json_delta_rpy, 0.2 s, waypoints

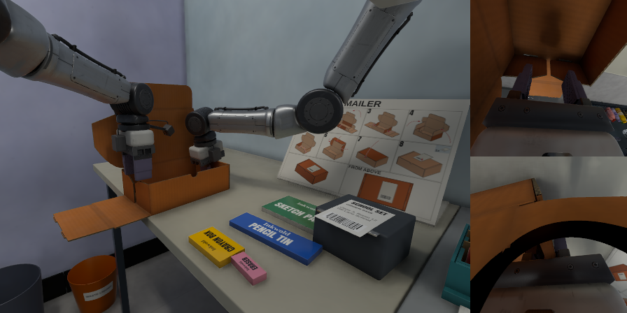R 496 -81 27, 1 -19 -98, 2 -98 19, 19. L 488 151 85, -1 1 -100, -100 -1 1, 54. Base. Camera -85 368 260, 70 -67 -23, -69 -72 1

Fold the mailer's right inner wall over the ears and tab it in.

{"right": {"position": {"x": -5.5, "y": -2.4, "z": -12.9}, "rotation": {"roll": -0.5, "pitch": 0.5, "yaw": -0.5}, "grip": 0.27}, "left": {"position": {"x": -1.9, "y": 61.7, "z": 21.6}, "rotation": {"roll": -0.5, "pitch": 0.8, "yaw": 25.2}, "grip": 0.38}, "base": {"forward": -0.1, "left": 0.0, "turn_left": 0.0}}
